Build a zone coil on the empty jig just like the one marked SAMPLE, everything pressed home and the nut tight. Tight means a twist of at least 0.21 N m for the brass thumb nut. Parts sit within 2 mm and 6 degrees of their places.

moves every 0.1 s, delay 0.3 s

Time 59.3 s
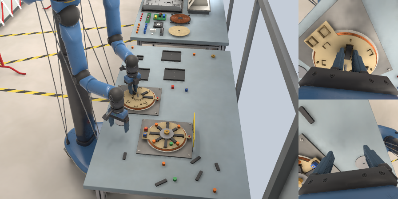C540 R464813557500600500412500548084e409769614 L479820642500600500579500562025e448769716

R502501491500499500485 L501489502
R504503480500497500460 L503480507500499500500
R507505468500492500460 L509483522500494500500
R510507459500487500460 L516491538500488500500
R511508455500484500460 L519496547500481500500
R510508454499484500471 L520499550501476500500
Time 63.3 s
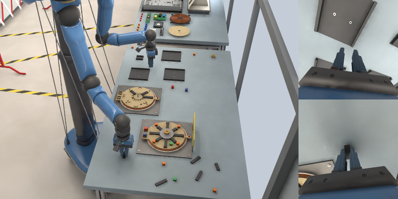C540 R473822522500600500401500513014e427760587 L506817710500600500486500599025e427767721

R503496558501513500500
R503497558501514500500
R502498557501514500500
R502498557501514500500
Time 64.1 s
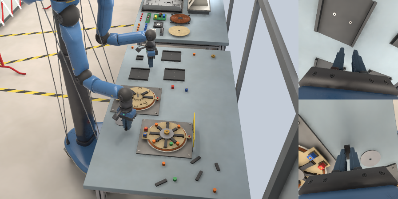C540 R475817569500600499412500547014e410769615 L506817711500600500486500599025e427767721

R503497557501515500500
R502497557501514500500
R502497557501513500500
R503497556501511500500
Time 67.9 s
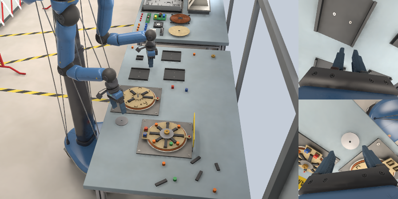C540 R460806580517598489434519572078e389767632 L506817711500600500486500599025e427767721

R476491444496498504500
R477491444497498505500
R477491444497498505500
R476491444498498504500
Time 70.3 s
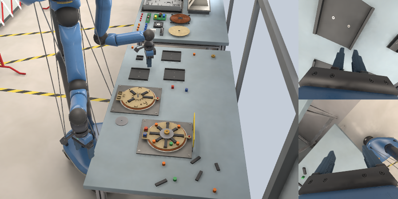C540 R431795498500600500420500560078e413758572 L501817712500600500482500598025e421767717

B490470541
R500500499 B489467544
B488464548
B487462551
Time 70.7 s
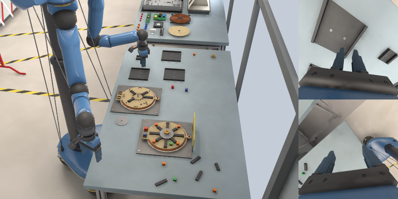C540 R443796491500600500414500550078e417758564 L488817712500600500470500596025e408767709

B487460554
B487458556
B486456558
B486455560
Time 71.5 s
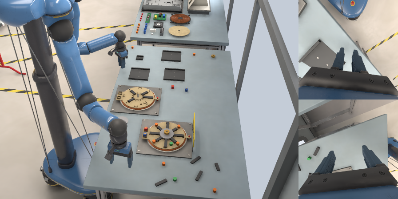C540 R478796482500600500402500521078e432758542 L452817706500600500442500582025e376767676

B485453563
B486454562
B486455560
B486456559
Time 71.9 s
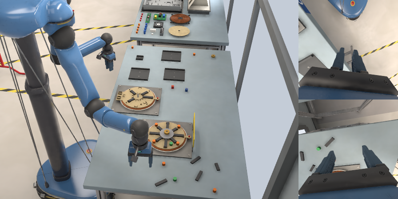C540 R504796482500600500400500499078e444758532 L429817695500600500426500567025e363767652

B486457557
B487459554
B487461552
B488464549
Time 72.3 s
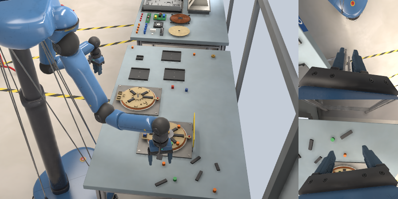C540 R525796487500600500402500481078e457758525 L413817683500600500415500552025e355767629

B489466545
B490469541
B490472538
B492476533
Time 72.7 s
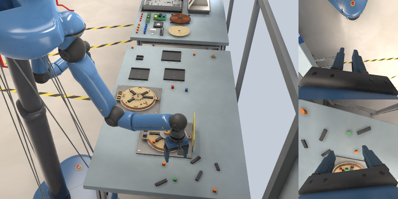C540 R539796493500600500405500468078e469758521 L402816672500600500409500541025e352767608

B493479528
B494482523
B495486519
B496490514
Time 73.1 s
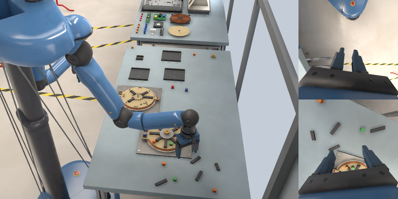C540 R552796500500600500410500457078e477758519 L394816661500600500404500529025e352767594

B497494509
hold
hold
hold
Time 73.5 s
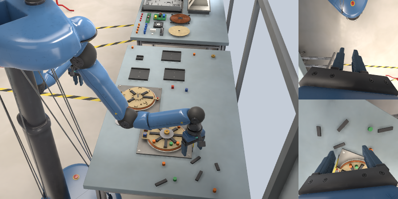C540 R556796503500600500412500453078e480758519 L391817657500600500403500525025e352767588

hold
hold
hold
R500501499 L500501499
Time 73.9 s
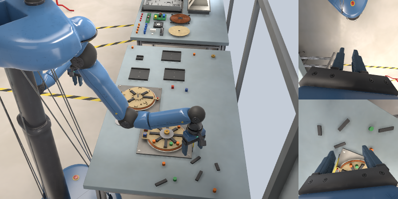C540 R556795503500600500412500453078e480758519 L391817657500600500403500525025e352767588

R500506500e500507500 L500507500e500507500
R499514501e500515500 L500514501e500515500
R499521501e499520500 L500521501e500520500
R501526500e499521500 L500525500e500520499
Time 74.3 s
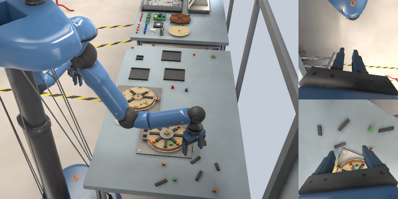C540 R556796503500600500412500453078e480759519 L391817657500600500403500525025e352768588

R501524500e500521500 L500523499e500520499
R500520500e500520500 L500521499e500520500
R500518500e500520500 L500519500e500520500
R499520500e500520500 L499520500e500520500
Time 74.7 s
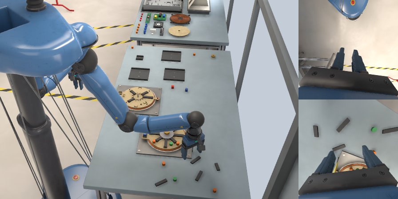C540 R556807503500600500412500453078e480768519 L391828657500600500403500525025e352777587

R500519500e500520500 L499519500e500520500
R500518500e500520500 L500519500e500520500
R500515500e501520500 L500516500e500520501
R500509500e501515500 L500509500e501516501
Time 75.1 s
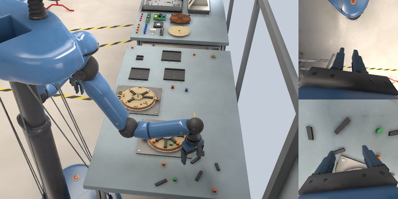C540 R556815503500600500412500453078e480777519 L391836657500600500403500525025e352786587

hold
hold
hold
hold
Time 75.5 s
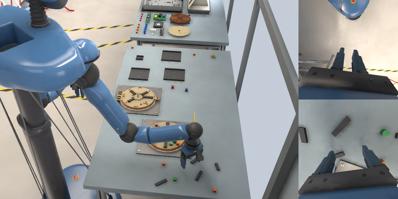C540 R556821503500600500412500453078e480783519 L391842657500600500403500525025e352792588

L500500500
R502501503502498501500
R507500508504496503500
R513499513508492506500
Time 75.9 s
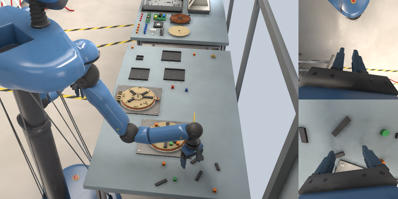C540 R556820503500600500412500453078e480783519 L391842657500600500403500525025e352792588

R517500518512488508500
R516501518512489508500
R512503514508493505500
R508503509504496502500
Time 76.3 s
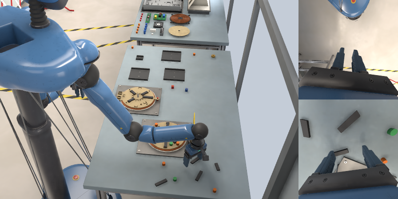C540 R561821509491599511418499443078e489777518 L391842657500600500403500525025e352792588

hold
hold
hold
hold
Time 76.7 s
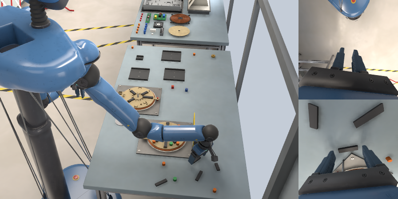C540 R565822513485597518423500437078e495772517 L391842657500600500403500525025e352792588

R499505501
R498510502
R498512502501500500500
R499510502
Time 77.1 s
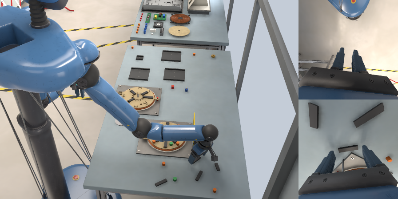C540 R564822513485597518423500437078e495773517 L391842657500600500403500525025e352792588

R499506501
hold
hold
R500500500500500500460
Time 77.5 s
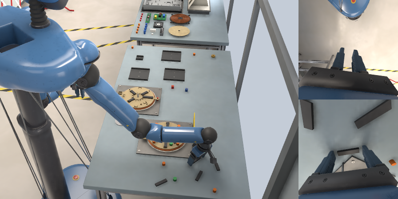C540 R564827514485597519423500437078e494773517 L391842657500600500403500525025e352792588

R500500500500500500460
R500500500500500500460
hold
R500500500500500500460
R500499500500500500460
R500499500500500500490
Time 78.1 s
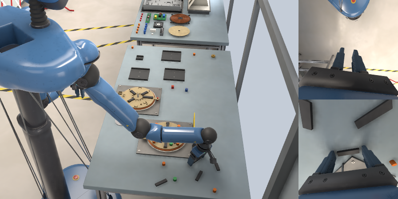C540 R564827514485597519423500437062e494773517 L391842657500600500403500525025e352792588

R500500500500500500490
R500500500500500500490
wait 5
R505494495
R511489490
R516493485
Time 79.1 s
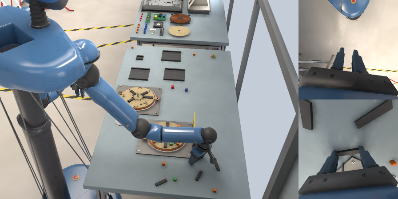C540 R564827514485597519423500437061e494773517 L391842657500600500403500525025e352792588

R518501484
R512506489
R505507495500500499517
R500504499
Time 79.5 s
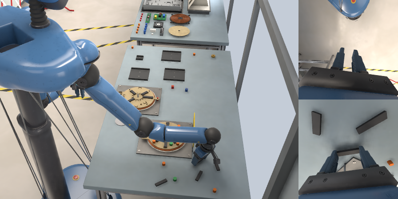C540 R569824509484597519423500437061e501766514 L391842657500600500403500525025e352792588

hold
hold
R500500500
hold
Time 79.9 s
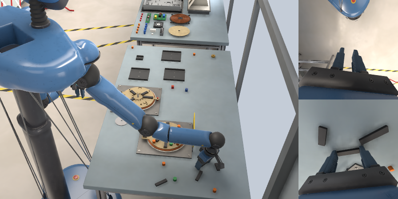C540 R571827507485597519423501437077e502765513 L391842657500600500403500525025e352792588

hold
hold
hold
hold
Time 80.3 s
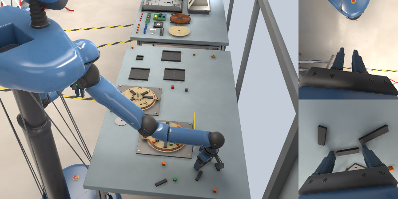C540 R571827507485597519423501437078e502765513 L391842657500600500403500525025e352792588

R500493500498505500487
R501487500497512501473
R501488499495522502500
R500491499492530502467
R500493499491534502500
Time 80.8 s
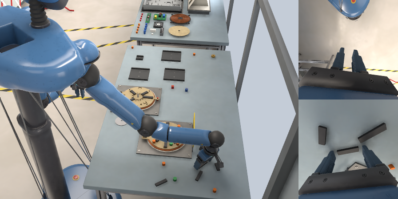C540 R572824507486597518417499444071e501766514 L391842657500600500403500525025e352792588

R500493499492536502495
R501492499493536501500
R500494500493536500500
R499496501494537500500
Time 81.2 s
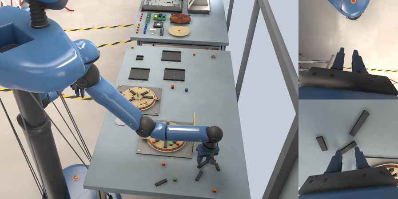C540 R572820506491599511401492491037e499769515 L391842657500600500403500525025e352792588

R499498501494537499500
R499503501495536498500
R500506500495533498500
R500509500497525499500
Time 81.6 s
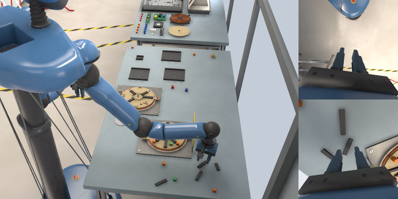C540 R572819507497600504415496552037e496772517 L391842657500600500403500525025e352792588

R501510500498516499500
hold
R500502500500502500500
hold
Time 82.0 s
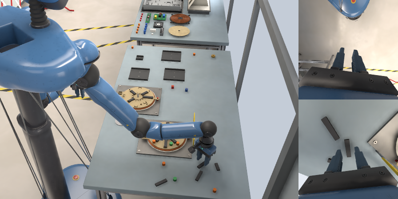C540 R572822507500600500436500576037e494774519 L391842657500600500403500525025e352792588

hold
R499504499
R499508499
R500510500
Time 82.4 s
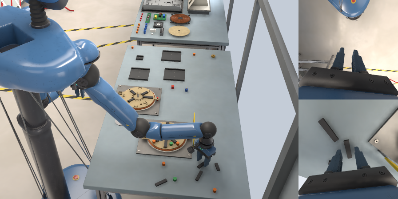C540 R572823507500600500437500578037e493774519 L391842657500600500403500525025e352792588

R500508500
R500505500
hold
hold
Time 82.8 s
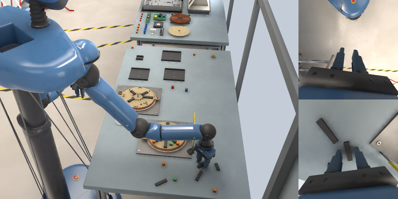C540 R572827506500600500437499578037e493774519 L391842657500600500403500525025e352792588

R500499500500500499463
hold
hold
hold
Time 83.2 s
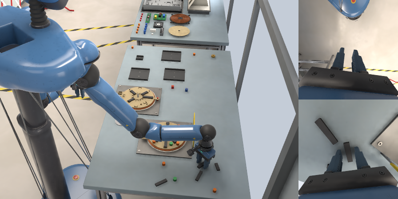C540 R572827506500600500437500578037e493775519 L391842657500600500403500525025e352792588

hold
hold
hold
hold
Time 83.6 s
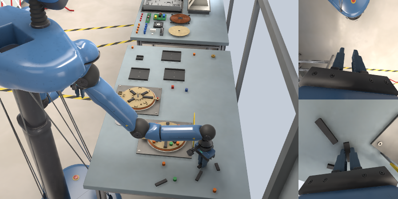C540 R572827506501600500437500578014e493775519 L391842657500600500403500525025e352792588

R500487503
R502475510
R507472527500499501500
R512477544500498501500
R515485554500496500500
R515494558500495500500
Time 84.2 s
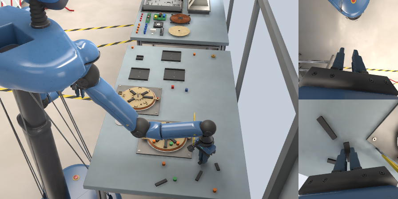C540 R574817515500600500436500577014e495773521 L391842657500600500403500525025e352792588

R513498559500493500500
R511499559500492500500
R506499560500492500500
R502499561501492499500
